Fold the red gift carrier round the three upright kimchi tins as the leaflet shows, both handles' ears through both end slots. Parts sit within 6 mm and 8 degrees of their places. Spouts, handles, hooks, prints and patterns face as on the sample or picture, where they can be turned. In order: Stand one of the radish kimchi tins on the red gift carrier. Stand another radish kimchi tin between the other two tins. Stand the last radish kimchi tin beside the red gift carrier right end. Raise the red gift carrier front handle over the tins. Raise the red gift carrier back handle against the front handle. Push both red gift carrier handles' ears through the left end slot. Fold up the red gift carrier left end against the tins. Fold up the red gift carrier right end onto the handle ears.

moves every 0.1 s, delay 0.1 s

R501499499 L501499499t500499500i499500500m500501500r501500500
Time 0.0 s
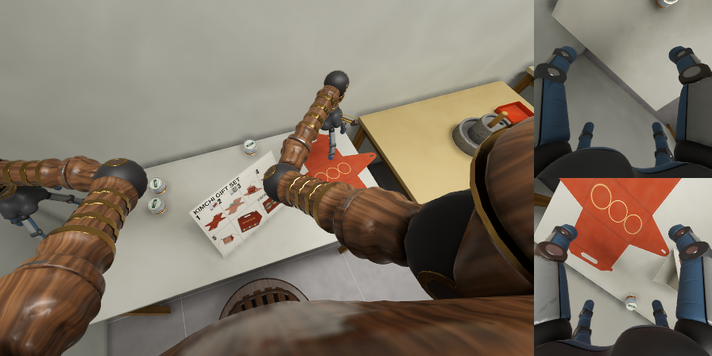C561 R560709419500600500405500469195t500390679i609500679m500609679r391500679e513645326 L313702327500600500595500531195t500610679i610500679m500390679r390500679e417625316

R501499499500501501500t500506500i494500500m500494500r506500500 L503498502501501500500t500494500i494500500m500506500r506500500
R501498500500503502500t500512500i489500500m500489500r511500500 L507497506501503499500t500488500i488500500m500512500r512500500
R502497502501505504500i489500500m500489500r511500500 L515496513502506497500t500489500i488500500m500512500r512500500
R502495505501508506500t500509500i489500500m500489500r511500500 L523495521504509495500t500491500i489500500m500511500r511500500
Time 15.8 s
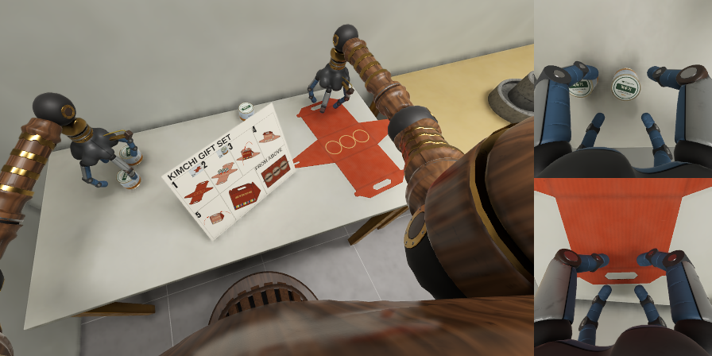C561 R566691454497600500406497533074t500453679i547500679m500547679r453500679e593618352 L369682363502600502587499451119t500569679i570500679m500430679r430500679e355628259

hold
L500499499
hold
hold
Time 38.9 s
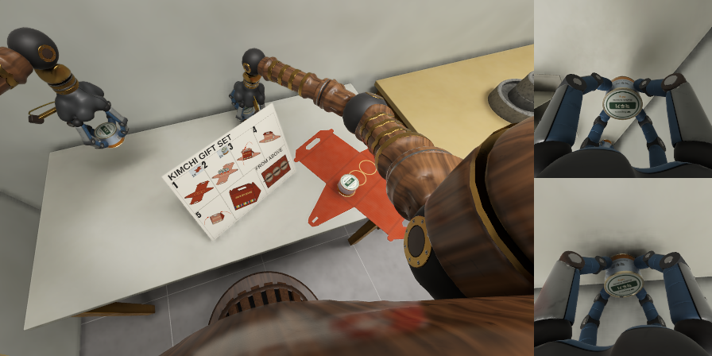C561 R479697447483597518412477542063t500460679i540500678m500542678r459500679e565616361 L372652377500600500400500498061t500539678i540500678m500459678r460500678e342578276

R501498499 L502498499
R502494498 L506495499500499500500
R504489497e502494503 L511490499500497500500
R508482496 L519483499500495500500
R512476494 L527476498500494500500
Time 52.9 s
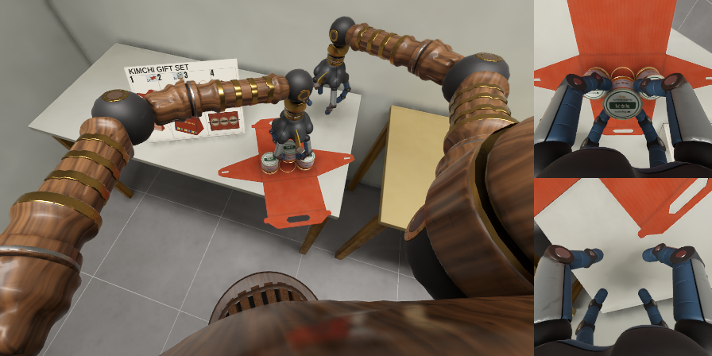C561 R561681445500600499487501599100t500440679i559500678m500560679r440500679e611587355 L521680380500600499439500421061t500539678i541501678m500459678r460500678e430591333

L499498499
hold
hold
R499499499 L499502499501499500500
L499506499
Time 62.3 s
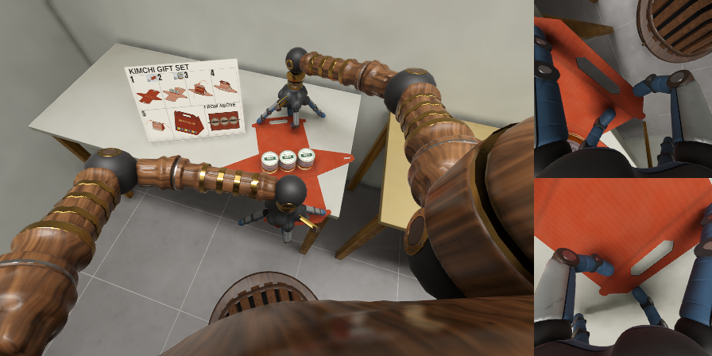C561 R529704438502600492487508599053t500466663i646500657m500539666r358500661e586600363 L514704324498599511513511401049t500536664i644500660m500467663r355500659e413618319

R500477495497500500500t500499501m501491496e497488505 L499478503e498490505
R500473494496500499500m501490495e498488505 L499474504502500500500t500495498e498488506
R499478493m501490494e498491504 L499479504t500494497e499489506
R499488495498499500500m501489494 L499489503
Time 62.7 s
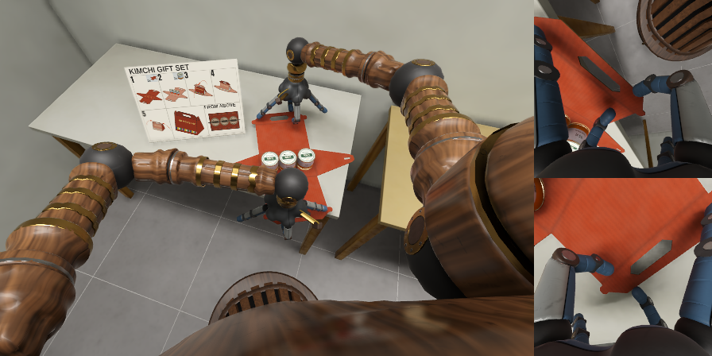C561 R529695438502599489487511599052t500466664i646500657m500538665r358500661e587595364 L514695325499599512513512402049t500536665i644500660m500467663r355500659e412614321

R499497496 Lt500494496
Rm501490495
Lt500494497
Rm502490495
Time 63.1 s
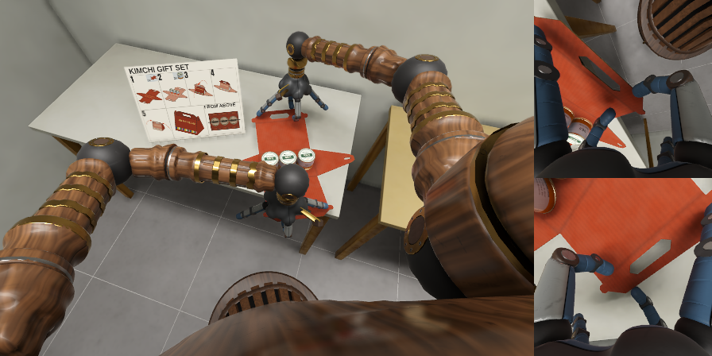C561 R529692437502599488487512598051t500465664i646500657m499536663r358500661e588593365 L514692325498599512513512402048t500535664i644500660m500467663r355500659e412613322

R499499495m502490495 L500498502t500495499
R499489492498500500500t500501499m502489495 L499489505502500500500t500495499
R500477489497500500500 L498477509504500500500t500494499
R500470484496500499500 L497469514505499501500
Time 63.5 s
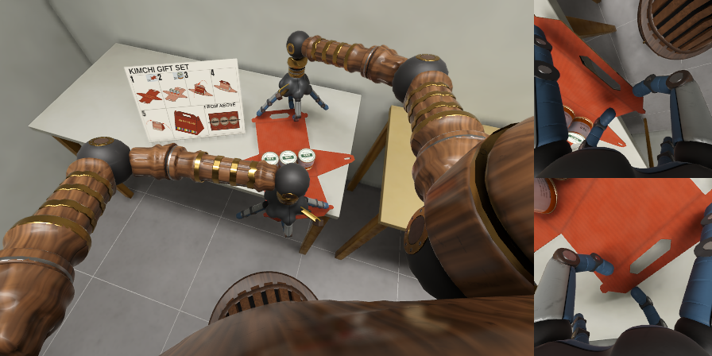C561 R529690437502599487487513598050t500465664i646500657m499535663r358500661e589593365 L514691325498599513512513402049t500536665i644500660m500467663r355500659e412612322

R501468481495500499500m502490496e506485501 L497467518505499501500e499479509
R502469478495500499500 L497469521505500500500t500493498e498479508
R502471476495500500500m502494499 L496471523505500500500t500494499e497480507
R502473473494500502500 L496473525505500499500t500495499e492483505
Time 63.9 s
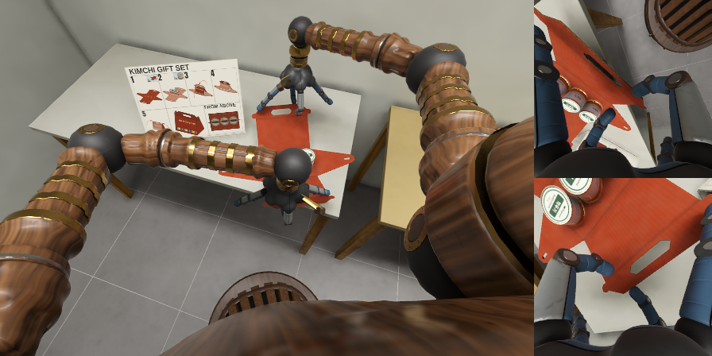C561 R530677431503598483488518598044t500466663i646500657m500530660r358500661e594586365 L513677332498598519512519403047t500534665i644500660m500467663r355500659e411605325

R502475471494501505500m503498501 L496475528505501496500e485486501
R503477469493502510500m503500502 L495477530506502490500t500498500e472492493
R504479468492504514500m502502503 L494480530507503485500t500500501e460499485
R504482468492505517500m501504504 L494483529508505483500t500502502e456505480
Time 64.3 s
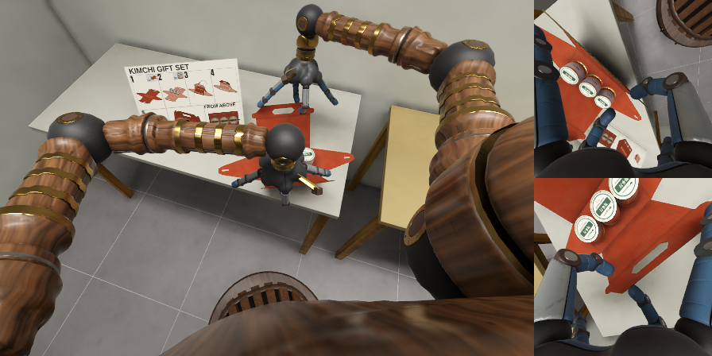C561 R531666419495597476488524596041t500466663i646500657m501527659r358500661e605584360 L512666343505597525512524404043t500529663i644500660m500467663r355500659e404598325

R504485469492505518500m500505504 L494486528508505483500t500503501e457511476
R504488470492506518500m499505503 L495488528508506483500t500503501e460515473
R503490472491506517500m499504502 L495490527508506482500t500503501e463518470
R503492472491506517500m499503501 L495493526508506482500t500503501e466521468
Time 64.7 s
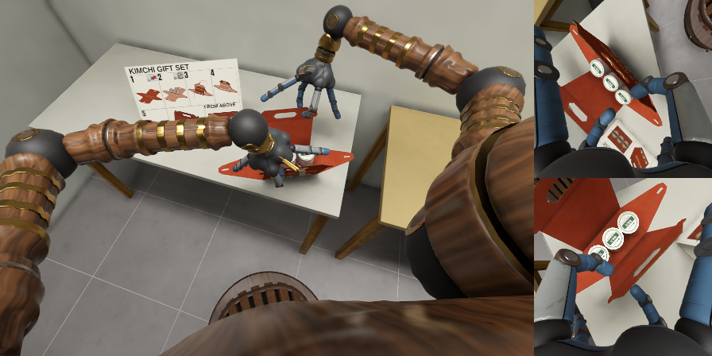C561 R532659406469589468489530595046t500466663i646500657m502531663r358500661e620592348 L511659356531589533511531406045t500532664i644500659m500467663r355500659e387602316

R503494472492506517500m499503501 L495495525508506483500e471521469
R504497472493507517500m499502500 L495497525508507483500e476519471
R504499473493507517500m499501499 L495499524507507483500t500501500e480517473
R503502475494507517500 L495502522505506485500e486513480
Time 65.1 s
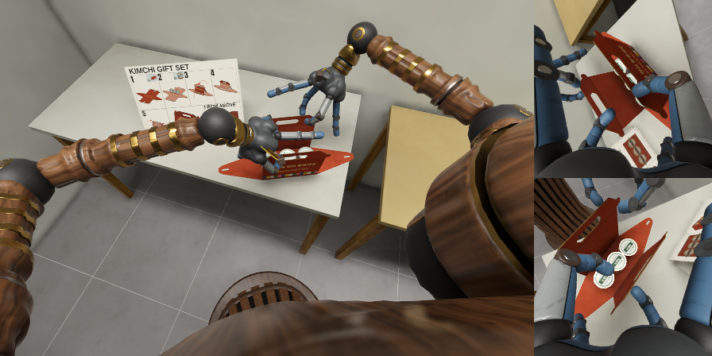C561 R533657395445575463489538592049t500466663i646500657m501535664r358500661e630604334 L510657368555575538511538408048t500535665i644500659m500467663r355500659e375609304

R502504477495507517500m500499499 L496504521504505487500e492508488
R502506480496505513500m500499499 L496505519503503492500e497503495
R502506483498503507500m500498499 L497506515t500499501e502499502
R501506487501501503500 L498507510499500499500
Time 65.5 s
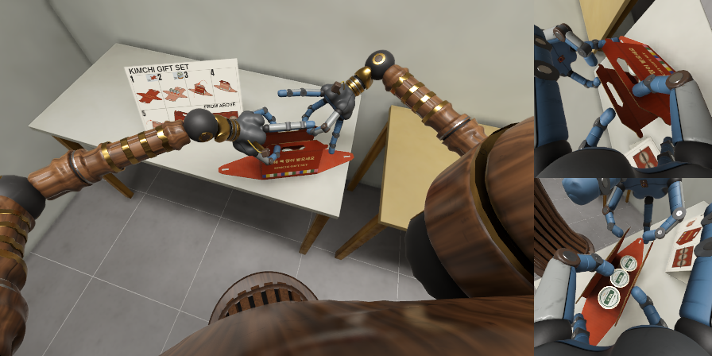C561 R534658386426557465489542590049t500466663i646500657m500535663r358500661e634620318 L509658378570561537511542410049t500535665i644500659m500467663r355500659e370613298

R500506491503500500500 L498506506497500499500
R500503495 L499503503
Rm499499500
Lt500500499
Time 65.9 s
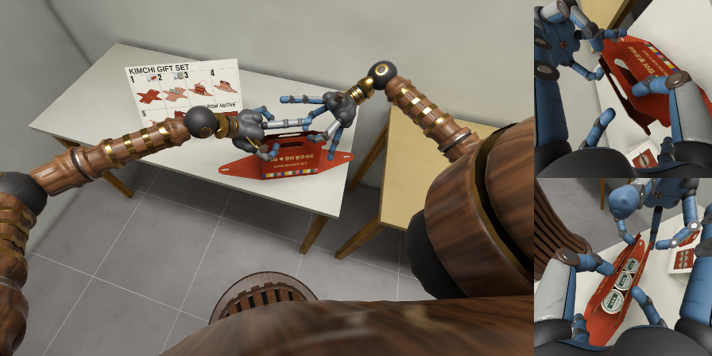C561 R534660382424556467489539591048t500466663i646500657m500534663r358500661e635623312 L508661381571561535511539409048t500535666i644500659m500467663r355500659e371612300

R499499498501500500500
hold
Lt500499500
R500499499
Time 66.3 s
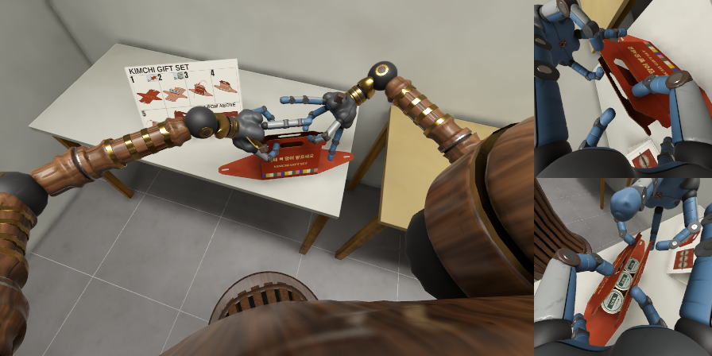C561 R534660382424557467489539592048t500466663i646500657m500534663r358500661e636623312 L509661381571561535511539409048t500535665i644500659m500467663r355500659e371612300

R500502502506499500500
R501506506513498499500 Lt500498500
R501510505517499498500
R502512502518499497500
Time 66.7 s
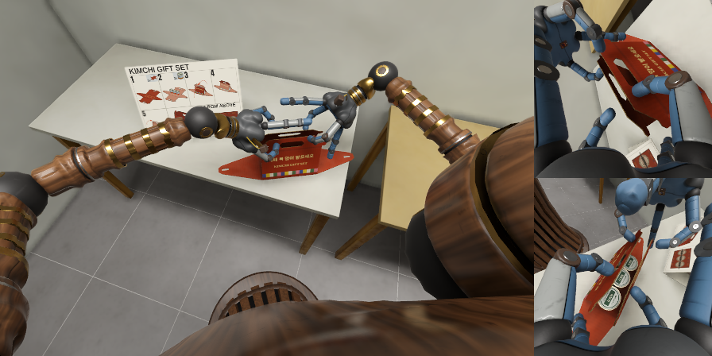C561 R534661383425559470488533594048t500466663i646500657m500534663r358500661e636624311 L509661381571561535511539409048t500534666i644500659m500467663r355500659e371612300

R504513501517499496500e505504485
R504513501515500496500e505502487 L499499499
R503512501511500496500 L494499499500501501500t500500499
R502509501507500496500 L488498498500503503500t500501498
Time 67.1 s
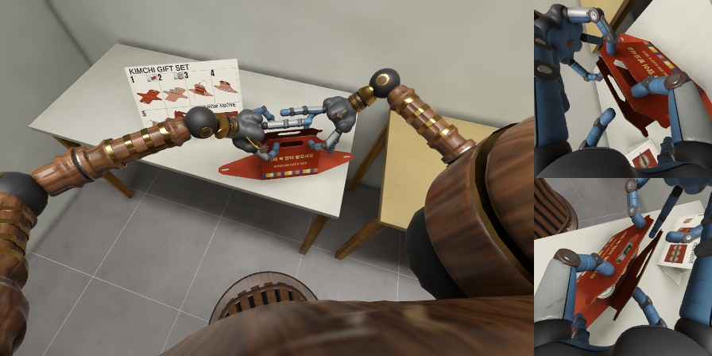C561 R536667385428568485487509599048t500466663i646500657m500534663r358500661e638626304 L508661381571561535511539409046t500533665i644500659m500467663r355500659e371612300

R501504500504500497500 L477496497502507505500t500501498
R500501500 L468495496503511507500t500501498e482467501
Rt500500499m501500500 L460495496503513509500
L456495496503515511500
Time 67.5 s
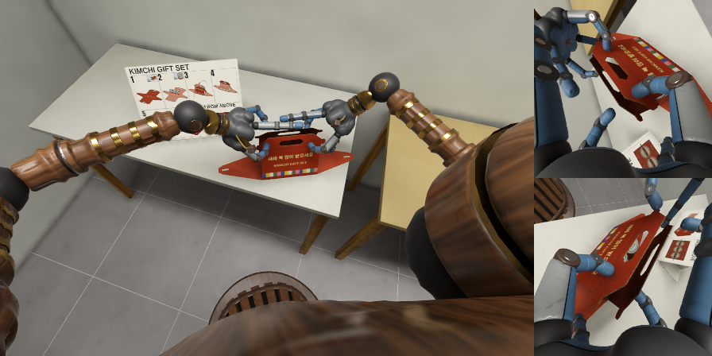C561 R537671386431572491487500599048t500466663i646500657m500534663r358500661e638626302 L501660381570565531502541409047t500534664i644500659m500467663r355500659e366603299

L457499495503516511500
L460504495503516511500
L465512495503515511500e496488501
Rm499500500 L469517496503515511500e500491504
